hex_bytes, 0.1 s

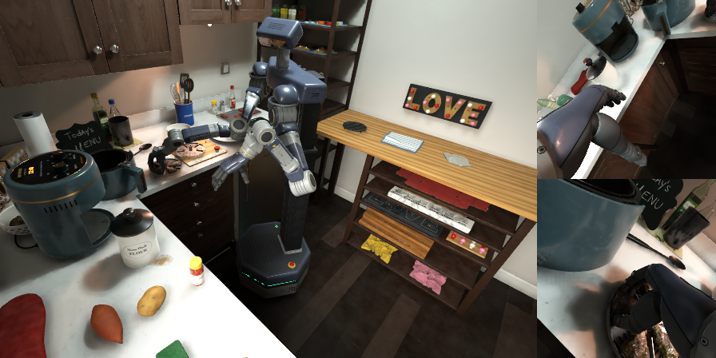R -533 794 1207, -9 99 -9, -89 -4 45, 38, tips 14 17 124, 24 71 126, 6 70 125, -10 43 57, -22 41 52. L -110 608 859, 0 100 0, 97 0 25, 96, tips 15 12 123, 21 -106 124, 4 -106 125, -13 -107 122, -28 -104 102. Base. Camera 818, 3 56 83, 100 -5 0

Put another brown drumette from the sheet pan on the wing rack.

80080080080080080090C8057EE80180181A80180081B801800800800800800800800800800800800800000800800800800800800800800800800800800800800800800800800
